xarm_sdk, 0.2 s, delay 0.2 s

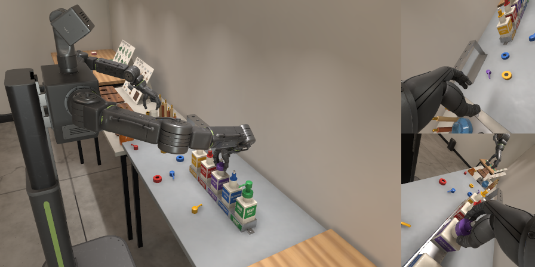R 539 -312 155, 0 0 -100, -9 100 0, 36, tips 13 15 105, 20 64 106, 5 63 105, -8 33 55, -18 33 50. L 454 269 203, 0 0 -100, -87 50 0, 45, tips 12 -11 104, 20 -68 105, 5 -68 106, -8 -34 55, -18 -33 50. Base. Camera -46 -1177 829, 43 78 -45, 88 -47 4
right.set_servo_cartesian([539.0, -311.6, 155.3, 179.8, -0.2, -174.9])
right.set_gripper_position(381)
right.move_thumb(13.1, 14.7, 104.9)
right.move_index(20.0, 63.5, 105.5)
right.move_middle(5.2, 63.5, 105.1)
right.move_ring(-8.1, 33.4, 55.3)
right.move_little(-17.9, 33.0, 49.9)
left.set_servo_cartesian([453.9, 268.8, 202.8, 179.9, -0.1, -119.9])
left.set_gripper_position(474)
left.move_thumb(12.4, -10.6, 104.2)
left.move_index(19.9, -68.1, 105.2)
left.move_middle(5.4, -68.2, 105.5)
left.move_ring(-8.3, -33.6, 55.2)
left.move_little(-17.8, -33.0, 49.8)
base.move(0.0, 0.0, 0.0)

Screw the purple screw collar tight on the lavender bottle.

right.set_servo_cartesian([539.4, -313.1, 155.1, 180.2, -0.4, -186.5])
right.set_gripper_position(202)
right.move_thumb(12.8, 24.1, 103.1)
right.move_index(19.2, 58.6, 104.7)
right.move_middle(5.2, 59.1, 104.5)
right.move_ring(-8.1, 34.4, 54.3)
right.move_little(-17.9, 33.0, 48.9)
left.set_servo_cartesian([453.3, 268.5, 203.2, 179.9, -0.1, -119.9])
left.set_gripper_position(475)
left.move_thumb(12.5, -10.4, 104.1)
left.move_index(19.9, -67.6, 105.2)
left.move_ring(-8.3, -33.6, 55.0)
left.move_little(-17.6, -33.0, 49.9)
